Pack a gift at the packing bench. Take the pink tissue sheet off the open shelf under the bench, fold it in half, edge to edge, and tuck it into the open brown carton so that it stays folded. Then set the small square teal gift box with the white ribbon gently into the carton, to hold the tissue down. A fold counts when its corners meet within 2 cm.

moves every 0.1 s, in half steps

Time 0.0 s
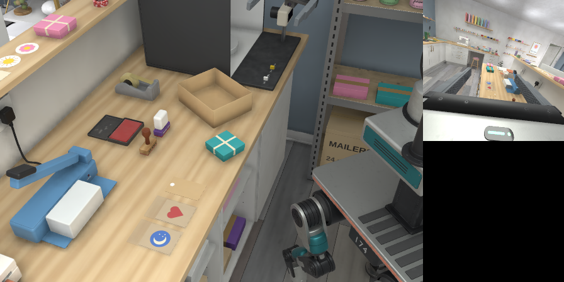C540 R535633540451507413413488548128e632582559

R500500500500500500496
R500506500503502497500
R502518499507504492491
R503536497515508486500
R506552495521512477490
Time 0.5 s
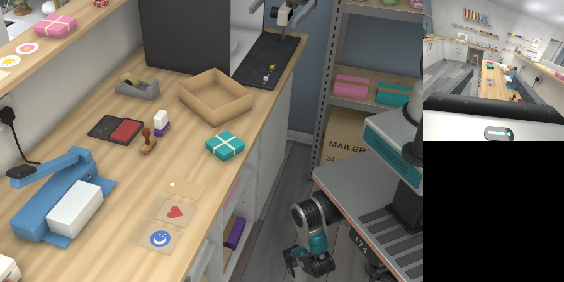C540 R535636540449514415414490550106e632581557

R509566497528516471500
R511572497531518467491
R511576499531520465500
R513576500531520465491
R513574500533518466500
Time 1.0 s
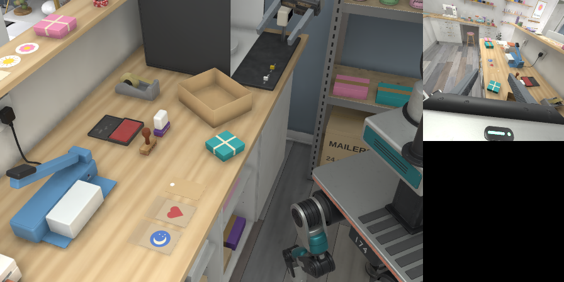C540 R538651539445542428420498560087e632572546

R515574500533518466491
R513574500534518464500
R514574502534520464491
R515574500531522465500
R515578498531522465490
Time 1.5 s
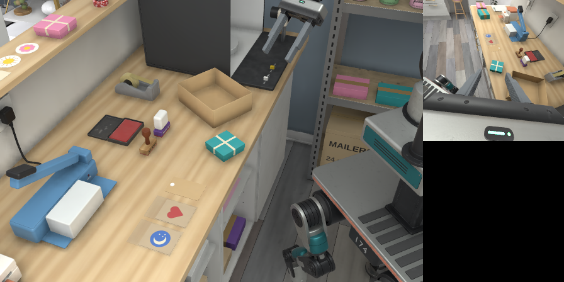C540 R540666539450569447429502570060e630565533

R518582497529524465500
R516586494529526467491
R517590491526528468500
R517596486526532470491
R516604480521536471500
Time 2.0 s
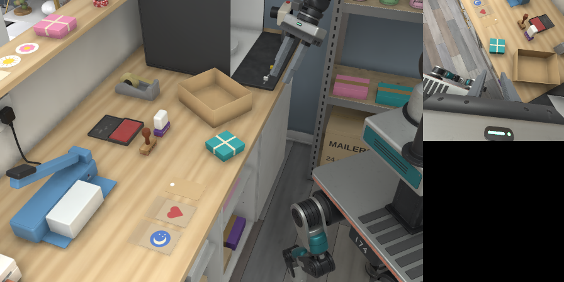C540 R544684537460587471444502583041e627563524

R514610475518540474494
R514614469515544479500
R511616464510546486494
R508618459507548492500
R506620458504550493496
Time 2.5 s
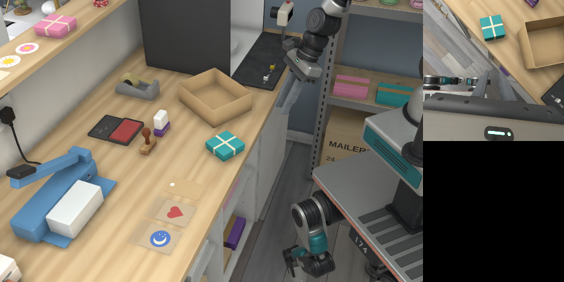C540 R546708530465593489473501596025e617566527

R506626460503550497500
R505632464502548499500e414598612
R501638475503542503500e417632638
R496640486502536509500e423662646
R491642495502530513500e435686641
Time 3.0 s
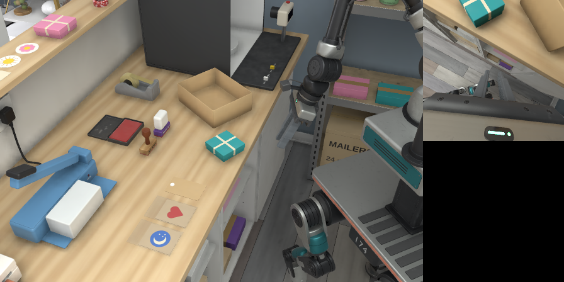C540 R546736525463593501502500600025e599586548

R487642502502526515500
R486642506503522518500
R487642509503520518500
R486644511503520518500
R483644514503520518500e490698539
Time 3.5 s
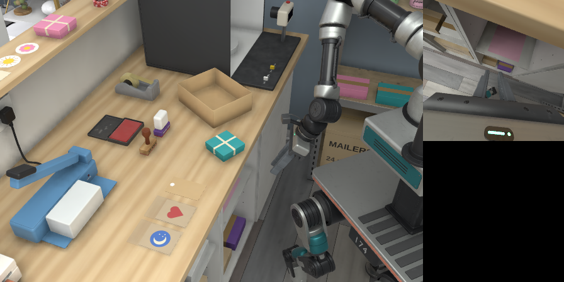C540 R543764526453588509518499598025e591627569

R471640519503520518500
R457632527504518520500
R435618537504514520500
R413602547506512521500
R399586553506508521500e494598477
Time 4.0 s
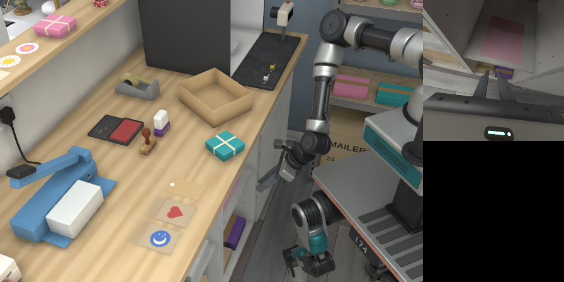C540 R531789533444581517529500596025e591660571

R392574555506508521500e490584472
R401558552505506518500
R417544542504504514500
R443528531503502509500
hold
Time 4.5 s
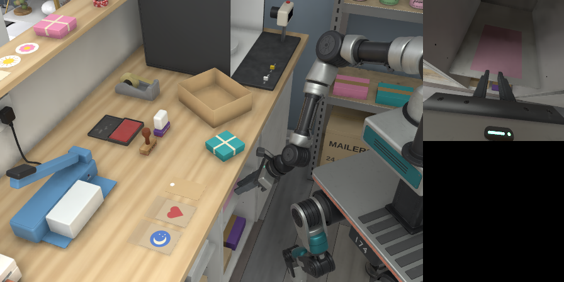C540 R514800541436574522532500595025e589674566

hold
hold
hold
R498502501
R489512507
R478524517500500500497
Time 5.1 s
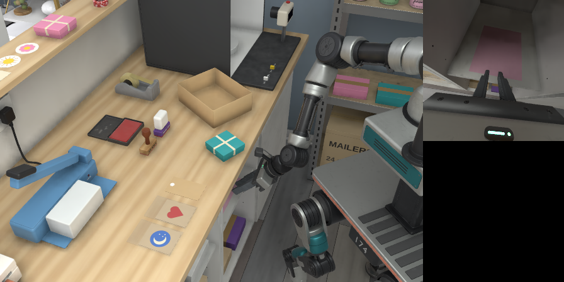C540 R513801542436573522532500595025e589676565

R463540526
R452552534
R455556532
R463554525
R476548516
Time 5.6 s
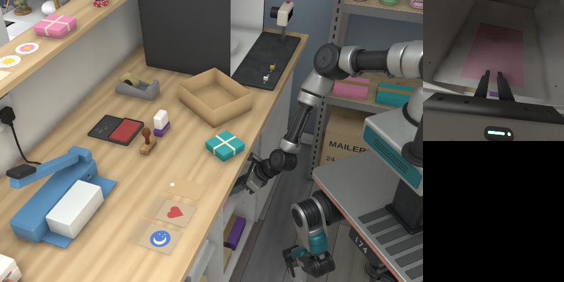C540 R505810548436573522532500595022e588683560

R484538510
R493526504
hold
hold
hold
hold
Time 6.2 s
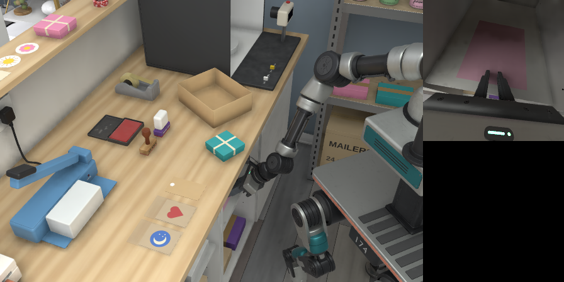C540 R503814549435573522532500595022e588687558

R502510501499500498494
R500506500499500498490
R500506500499500498492
hold
hold
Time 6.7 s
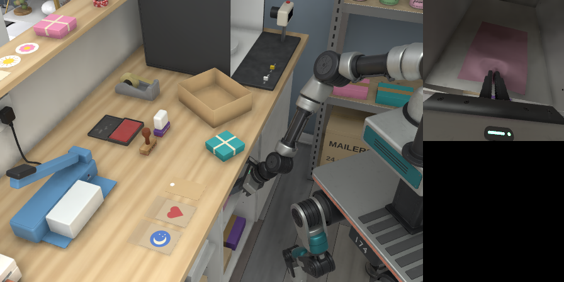C540 R503814549435573522532500595008e588687558

R502506499500500500495
hold
hold
hold
R504504499499500498500
R514492494e494484507
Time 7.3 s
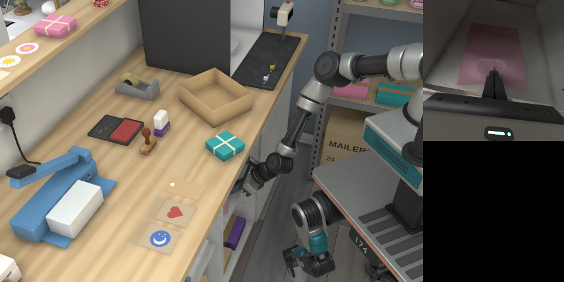C540 R503814549435573522532500595002e588687558

R529476488
R546454478499500498500
R559436472499500496500
R570426460498500491500
R577420452497500489500
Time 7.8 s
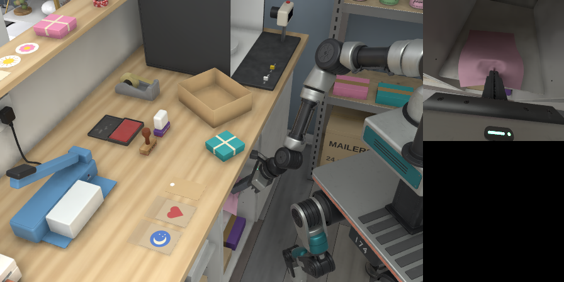C540 R511805544437574521532500595002e589678564

R579420446496500486500e496414528
R577424446496500486500e494418521
R564438454495500488500
R550454465497500491500
R529472479
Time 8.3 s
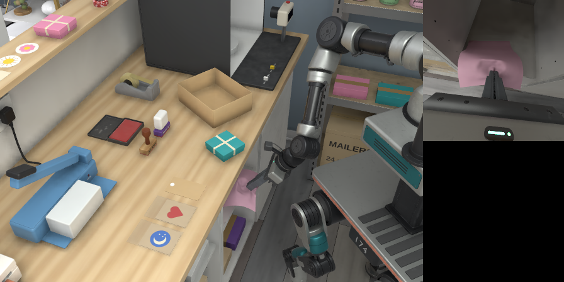C540 R526791535443580519532500595002e589663569

R516486490499500496500
R505496497
hold
hold
hold
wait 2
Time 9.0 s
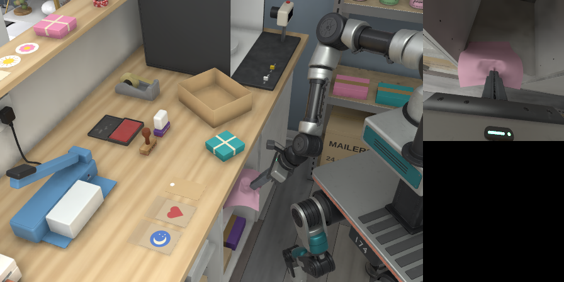C540 R527789533445581519532500595002e588661569

R508488488499496496500
R517472472498490491500
R528450450499480483500
R539434432497472476500
R547422420497466470500e453370463
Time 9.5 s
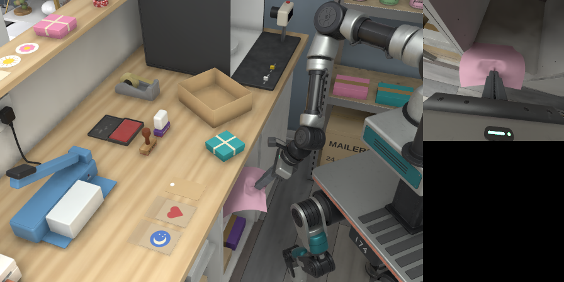C540 R532781525451586512522498598002e585652568

R553414414495464467500e448354445
R554410412497462468500e448348428
R552406411497460468500e456346416
R546404416498458472500e470348412
R537398419496456478500e486350408
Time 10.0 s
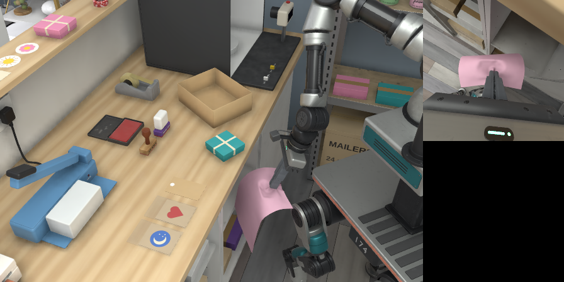C540 R542763508468595500494498600002e576623555

R526398426496452486500e502358411
R516398434496450493500e516366417
R507402442496450499500e529380425
R501404448495450503500e538390434
R495406453494450507500e547398439
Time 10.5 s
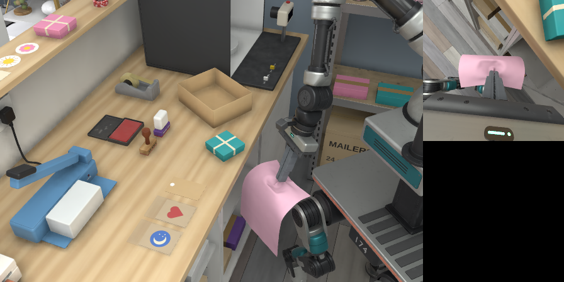C540 R545742496474596488461501592002e579597539

R495406455494450507500
R493406454493450508500
R491402453493450508500
R484398449493452508500
R476392447491452510500
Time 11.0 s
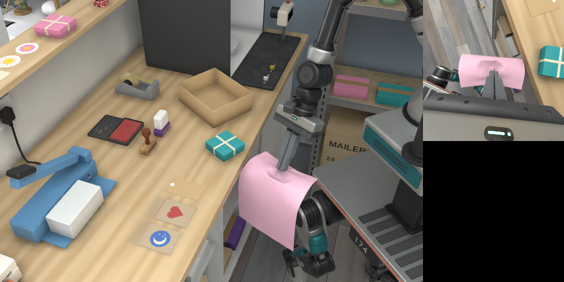C540 R542723486475593474432502573002e591578525

R466386440491454510500
R458382439488456511500
R446380438486460511500
R435382437484464510500
R427384438483470509500
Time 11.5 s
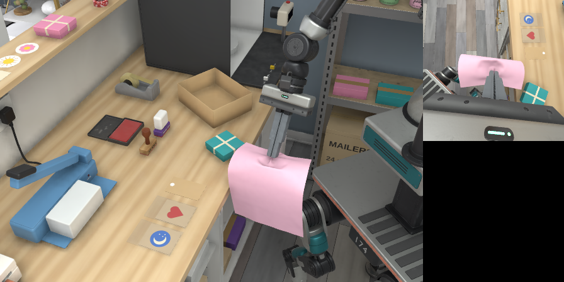C540 R532699474477589460414501551002e602568515

R421388437483476509500
R418390438483480509500
R414394439481480509500
R404406444481482509500
R390424455481484509500
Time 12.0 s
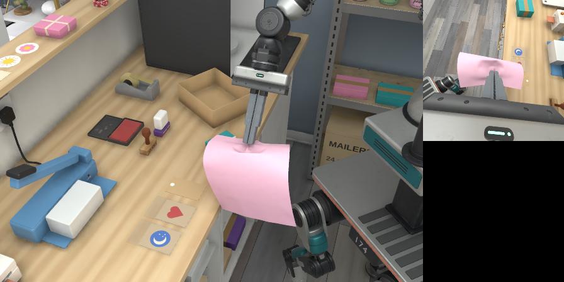C540 R515678462479582446407501537002e601568513

R375456471483488509500
R368492488483494507500
R375534505486498506500
R393568516488500505500
R432596526
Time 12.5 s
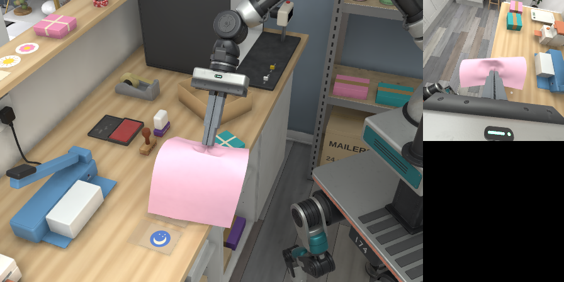C540 R491680460479575437406501533002e583582518

R471616535
R502626549
R520626560e477562564
R527624569
R531618572
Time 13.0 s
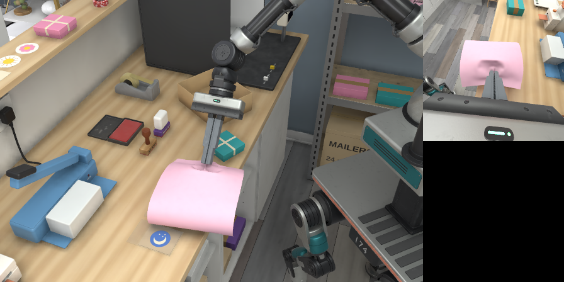C540 R491705471478574437406501534002e575596529

R529602565
R525586557
R517566547
R516554538
R514544531
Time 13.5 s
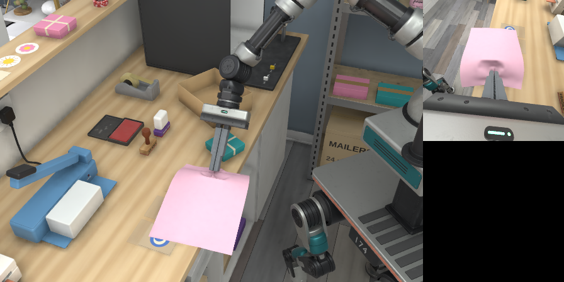C540 R496720482478574437406501534002e573606539

R511538526
R507524519
R503514511
hold
hold
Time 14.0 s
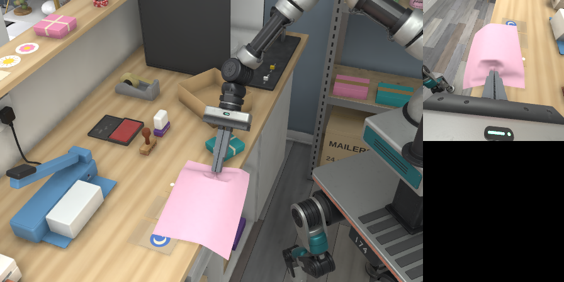C540 R497724484478574437406500534002e573609542

hold
hold
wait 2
R501506502502500501508
hold
R500504500
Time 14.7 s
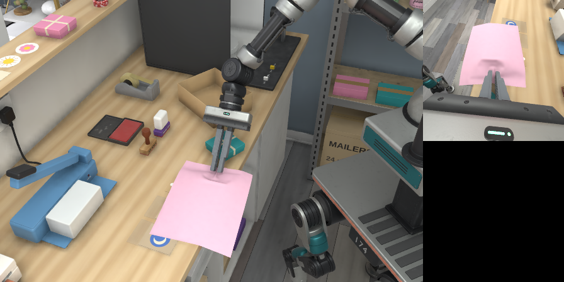C540 R497724485477574437406500534009e573609542

R500504500
R500504500501500498509
hold
R500504500501500498509
hold
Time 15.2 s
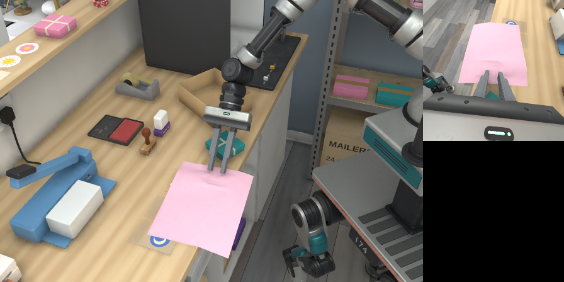C540 R497724485478574436406500533026e573609542

hold
R500504500
R500502500
R500486500
R498466499502502501500
R497448491500512500500
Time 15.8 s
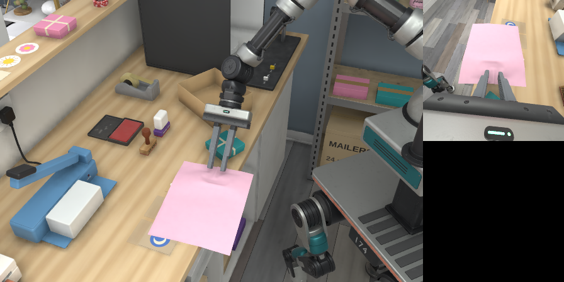C540 R497721485477574437406500534027e574607541

R494442479500524500500
R492454472500536500500
R490470470500544500500
R491482468498548501500
R490488470498548501500
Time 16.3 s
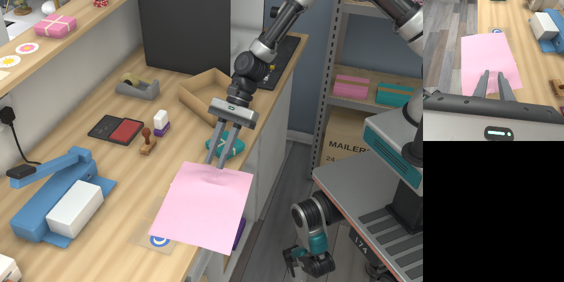C540 R495714479461574445418500558027e579598540

R490488470500548500500
R490488470501548498503
R493490469501548496500
R494492471501548496500
R494494471502548494500
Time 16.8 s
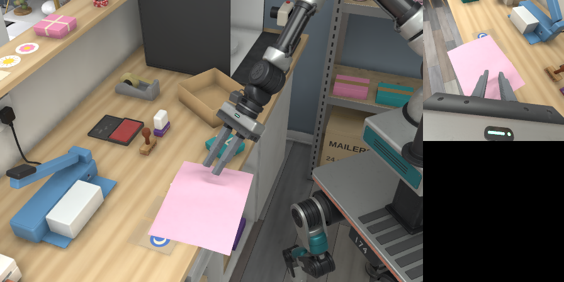C540 R493711473446575461442501581030e581598542

R494494471502548492504
R494496471501548490500
R496496472502548488504
R497498474502546486500
R498498472503546484503
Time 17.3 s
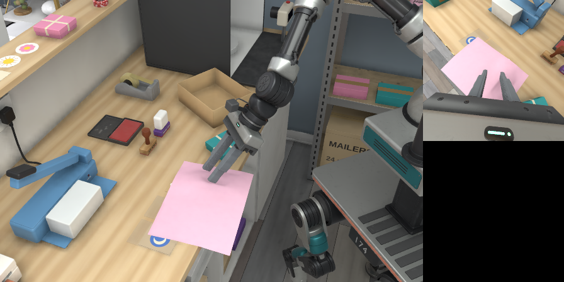C540 R492711467442579481472503596041e576598535

R498500472503546484500
R500502473503546482504
R500502473503544482500
R502502473503544482504
R502502471503544482500
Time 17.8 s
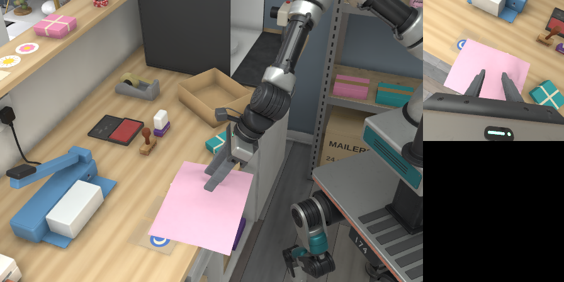C540 R492711462449586500504503600049e570597521

R504502472503544482500
R503502476503538484500
R504500480502530486500
R502500488500518492500
hold
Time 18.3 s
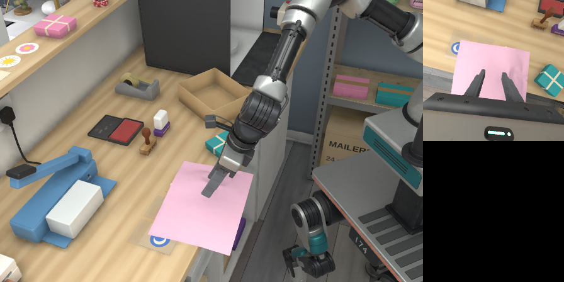C540 R492711458459591511526500596049e565601511

hold
R500500500
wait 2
R494518500
R488536498
R482558497
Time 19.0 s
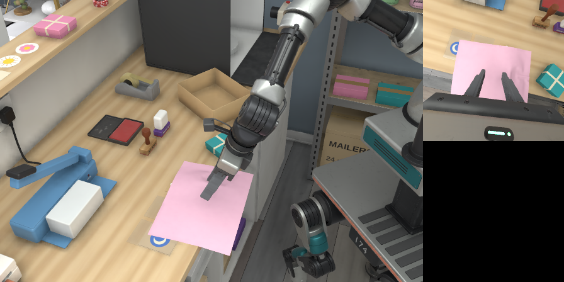C540 R491714458459591511527500596049e564603511

R480568496
R487566496
R492554500
R498534499500500500500
R500516500500500500491
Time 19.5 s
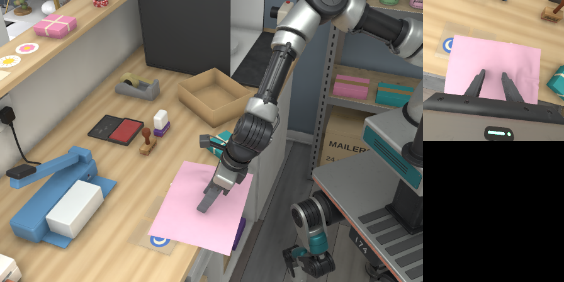C540 R489724457459591511527500596048e560610508

hold
R501508498499500498492
hold
R500508500499500496492
hold
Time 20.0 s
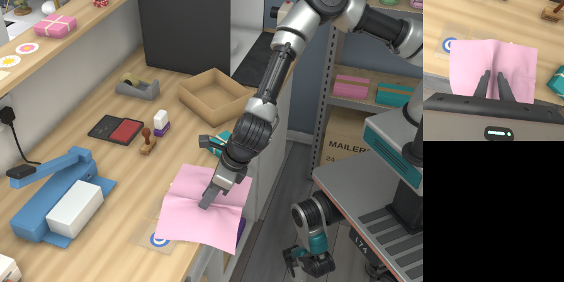C540 R489725457460591511527500596025e560610508

R500508500499500498492
R500508500499500498500
R502508501499500498492
hold
R502508501499500498495
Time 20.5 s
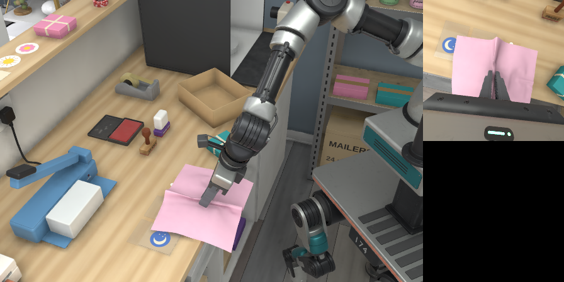C540 R489725457461591511527500596005e560611508

hold
R502508501499500496500
hold
hold
R501508502499500498500
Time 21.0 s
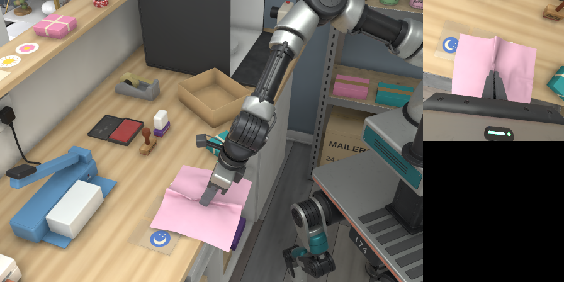C540 R489725457462592510527500596002e559611509

R501506502
R501490502
R502470501
R500448500501500498500
R500430500
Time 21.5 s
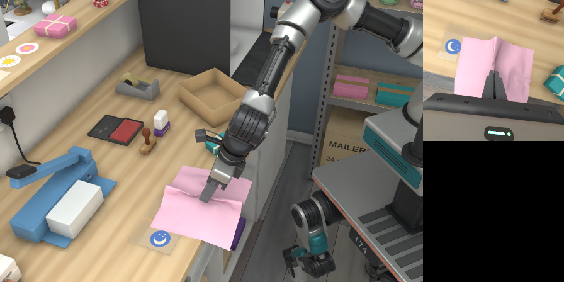C540 R489720457463592510527500596002e561609510

R501420504
R503410509
R506400514
R507392519
R508388521
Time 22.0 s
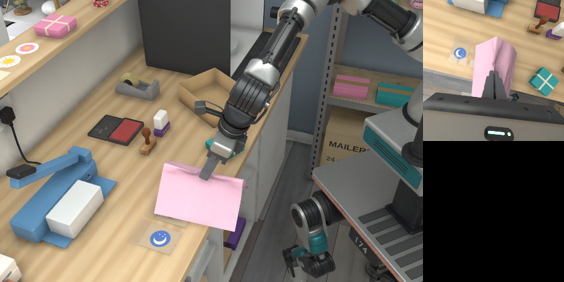C540 R490700460463592510527500596002e567599513

R509386519e541450525
R509388519
R509392519
R507408519
R506428514
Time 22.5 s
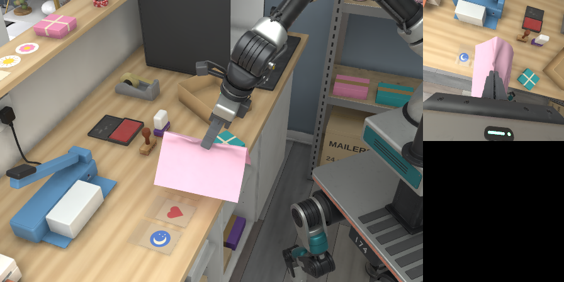C540 R491679463463592510527500596002e575589517

R503456509
hold
hold
hold
hold
R497502511498504501500
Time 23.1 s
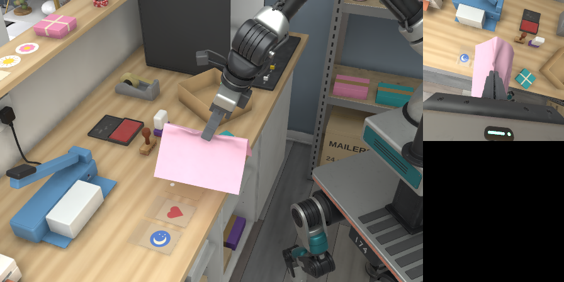C540 R492675464464593510527500596002e577587518

R493502529493508504500
R487504559487514509500
R481504586480522511500
R476504610475526515500
R472504623470530516500
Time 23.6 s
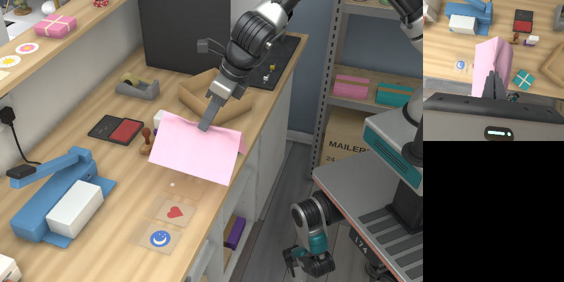C540 R489676476459591506537511592002e582586526

R471504631470532518500e558498586
R471506633470534518500e555504583
R470506635469534520500
R470504635469534520500
R472504636469534520500
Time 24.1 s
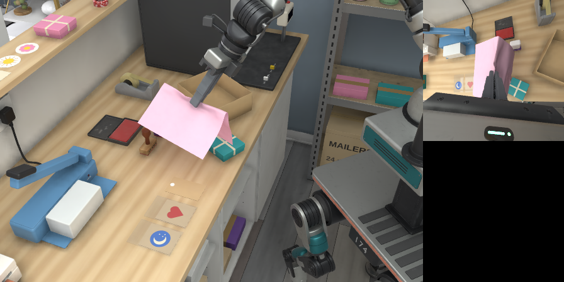C540 R483677503448585497553535577002e593586543

R471504638469534520500
R470506637469534520500
R470510637470532518500
R470520629473526519500
R472534621476520518500
